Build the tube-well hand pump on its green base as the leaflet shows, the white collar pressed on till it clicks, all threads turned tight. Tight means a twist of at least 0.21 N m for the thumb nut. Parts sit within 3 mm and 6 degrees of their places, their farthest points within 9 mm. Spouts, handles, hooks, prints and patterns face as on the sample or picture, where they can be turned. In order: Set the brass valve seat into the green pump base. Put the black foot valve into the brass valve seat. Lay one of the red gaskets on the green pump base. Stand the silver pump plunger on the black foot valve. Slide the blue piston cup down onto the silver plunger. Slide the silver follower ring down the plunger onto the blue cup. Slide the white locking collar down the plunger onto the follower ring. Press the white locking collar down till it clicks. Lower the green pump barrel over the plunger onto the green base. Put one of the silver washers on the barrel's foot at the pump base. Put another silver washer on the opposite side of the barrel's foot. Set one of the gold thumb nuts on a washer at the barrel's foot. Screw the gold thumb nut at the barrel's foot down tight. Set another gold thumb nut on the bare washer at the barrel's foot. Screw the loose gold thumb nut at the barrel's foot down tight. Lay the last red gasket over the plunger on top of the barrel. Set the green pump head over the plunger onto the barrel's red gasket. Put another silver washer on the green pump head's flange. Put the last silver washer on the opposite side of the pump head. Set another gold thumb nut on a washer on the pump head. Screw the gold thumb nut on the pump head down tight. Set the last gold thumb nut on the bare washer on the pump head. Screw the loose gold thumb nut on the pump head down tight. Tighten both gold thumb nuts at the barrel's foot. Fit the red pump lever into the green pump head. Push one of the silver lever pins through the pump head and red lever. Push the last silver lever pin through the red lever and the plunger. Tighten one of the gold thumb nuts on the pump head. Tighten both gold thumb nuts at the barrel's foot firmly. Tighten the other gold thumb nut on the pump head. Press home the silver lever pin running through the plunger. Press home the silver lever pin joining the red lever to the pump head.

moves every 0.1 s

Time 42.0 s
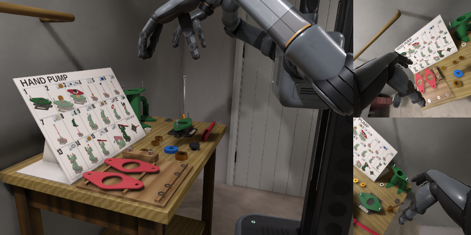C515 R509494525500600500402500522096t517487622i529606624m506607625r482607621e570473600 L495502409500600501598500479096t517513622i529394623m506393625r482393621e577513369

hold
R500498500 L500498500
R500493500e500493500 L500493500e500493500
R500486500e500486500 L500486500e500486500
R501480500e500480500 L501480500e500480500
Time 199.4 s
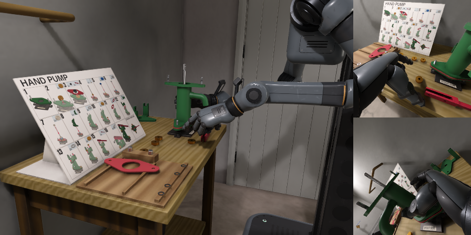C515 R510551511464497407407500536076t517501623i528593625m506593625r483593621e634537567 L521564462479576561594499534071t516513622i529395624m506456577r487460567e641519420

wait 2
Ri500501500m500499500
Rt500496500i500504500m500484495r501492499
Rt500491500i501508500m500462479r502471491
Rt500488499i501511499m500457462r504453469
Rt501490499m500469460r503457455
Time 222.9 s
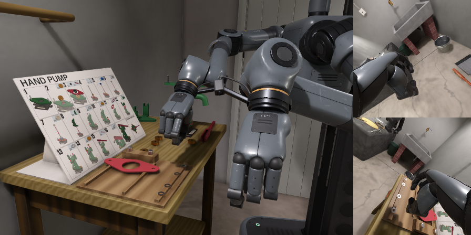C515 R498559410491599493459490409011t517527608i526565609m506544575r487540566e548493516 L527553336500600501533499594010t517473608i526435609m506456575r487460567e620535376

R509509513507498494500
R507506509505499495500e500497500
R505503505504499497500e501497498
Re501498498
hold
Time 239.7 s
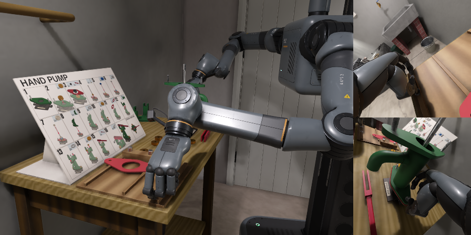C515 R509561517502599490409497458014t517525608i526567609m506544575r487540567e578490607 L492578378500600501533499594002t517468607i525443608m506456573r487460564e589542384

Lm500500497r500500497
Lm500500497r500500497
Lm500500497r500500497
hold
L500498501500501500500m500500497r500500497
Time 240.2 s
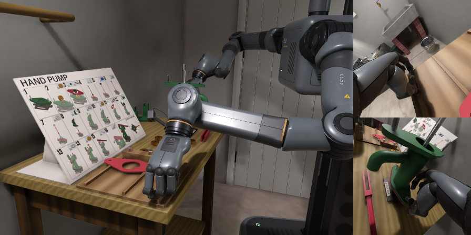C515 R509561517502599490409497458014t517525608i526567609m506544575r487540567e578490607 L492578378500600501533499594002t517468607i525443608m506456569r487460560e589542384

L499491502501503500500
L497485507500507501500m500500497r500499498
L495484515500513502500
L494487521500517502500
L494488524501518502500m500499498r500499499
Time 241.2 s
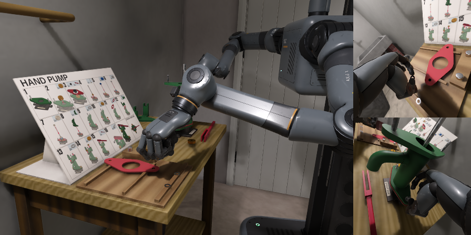C515 R509561517502599490409497458014t517525608i526567609m506544575r487540567e578490607 L488567399494600504576502564002t517468607i525443609m506455564r487458557e592539380

L498492533501519503500
L499493534501519503500
L500493534501519504500
L500493535501519504500e500496497
L500493536501519503500
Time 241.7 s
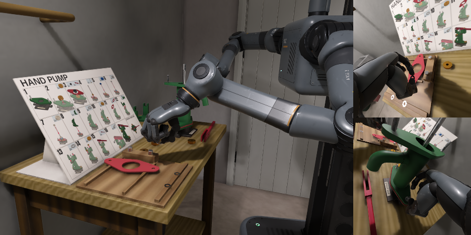C515 R509561517502599490409497458014t517525608i526567609m506544575r487540567e578490607 L487563418490599508594507534002t517468607i525443609m506455564r487458557e593538379

L500494538501519503500
L501494539501519503500
L502495540501519503500
L503495541502519503500
L503495542502519503500
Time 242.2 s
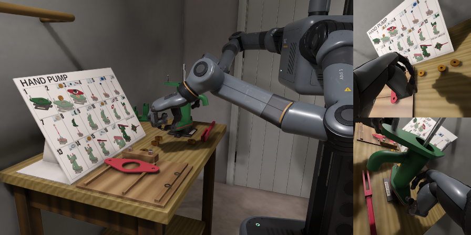C515 R509561517502599490409497458014t517525608i526567609m506544575r487540567e578490607 L488560441488598514599512496002t517468607i525443609m506455564r487458557e589538380

L504495544501519503500
L505496546501519503500
L506497548501519503500
L508498550501519504500
L511499552501519504500
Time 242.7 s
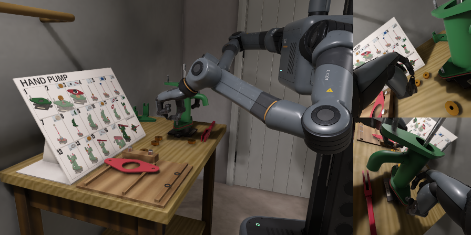C515 R509561517502599490409497458014t517525608i526567609m506544575r487540567e578490607 L492558467488597519591519462002t517468607i525443609m506455564r487458557e580539384

L515501550502517503500
L518505545501514503500
L517507533501510502500
L510508516501505501500
L504508505
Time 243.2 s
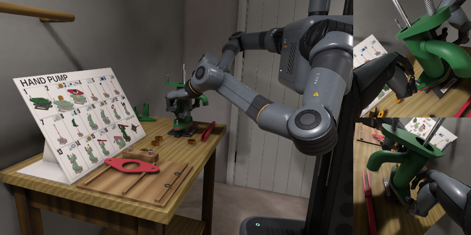C515 R509561517502599490409497458014t517525608i526567609m506544575r487540567e578490607 L499561485488597523581523446002t517468607i525443609m506455564r487458557e576542390

L501508501
L500506500
hold
R500500500
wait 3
L501501500
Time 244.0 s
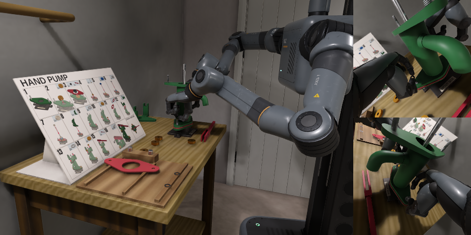C515 R509561517502599490409497458014t517525608i526567609m506544575r487540567e578490607 L499563485488597523581523446002t517468607i525443609m506455564r487458557e577543390

L502503499
L501503499
L500502500
L500502500
L500502500
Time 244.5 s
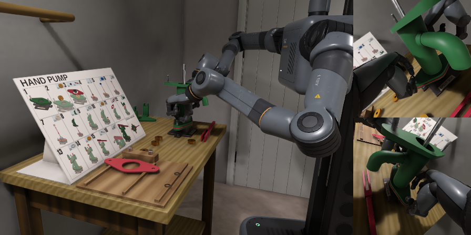C515 R509561517502599490409497458014t517525608i526567609m506544575r487540567e578490607 L500564485488597523581523446002t517468607i525443609m506455564r487458557e578544390

hold
hold
L499500501
hold
L499500501
L499501500
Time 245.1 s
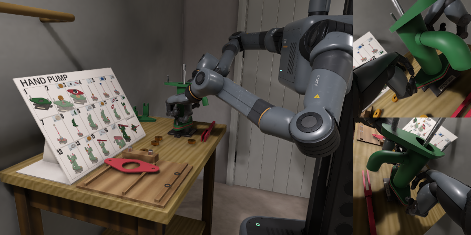C515 R509561517502599490409497458014t517525608i526567609m506544575r487540567e578490607 L499564485488597523581523446003t517468607i525443609m506455564r487458557e578544391

L499501500
L499501501i500505498r500499499
L499500501499501499500
L499501500
L500501500498500498500
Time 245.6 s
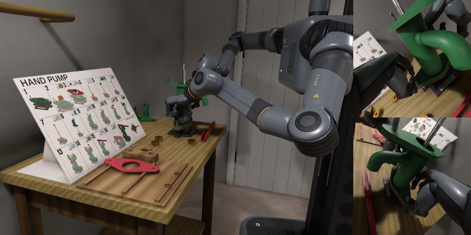C515 R509561517502599490409497458014t517525608i526567609m506544575r487540567e578490607 L499565485489597523581522445003t517469608i525444609m506455564r486457556e577543391

L501502500498500497500e492494499
L500501500498501497500e493495498
hold
L500499500500500500500
hold
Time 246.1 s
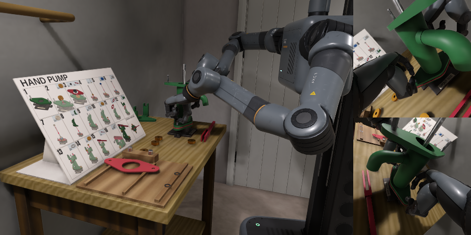C515 R509561517502599490409497458014t517525608i526567609m506544575r487540567e578490607 L499565485493598520581517444003t517468608i525444609m506455564r486457556e575542391

hold
L500503501497501496500
L500505501495501492500
L499506501494501491500
L499505500495501492500
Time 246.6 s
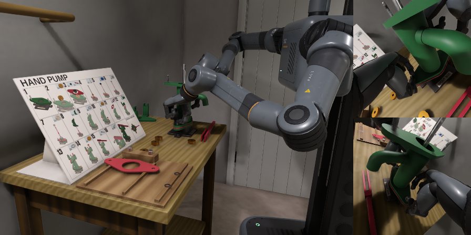C515 R509561517502599490409497458014t517525608i526567609m506544575r487540567e578490607 L499567485502599514582507443003t517468608i525444609m506455564r486457556e570540392

L500502500497501496500
hold
hold
hold
Lt501497499i500502499
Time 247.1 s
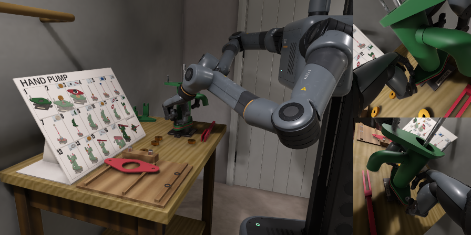C515 R509561517502599490409497458014t517525608i526567609m506544575r487540567e578490607 L499568485505599512581503442002t517468608i525444609m506455564r486457556e568540393

Lt500501500i500501500
Li500499500
Lt500502500i500498500
Lt500503500i500497500
Lt500506500i501491500m500501504r500502504
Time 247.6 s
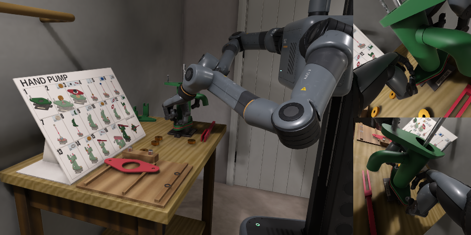C515 R509561517502599490409497458014t517525608i526567609m506544575r487540567e578490607 L499568485505599512581503442006t517471608i525442609m506455564r486457556e568540393

Li501491500m500500506r500503506
Lt500503500m500500506r500502507
Lm500500506r500501506
Lm500500505r500500505
Lm500501504
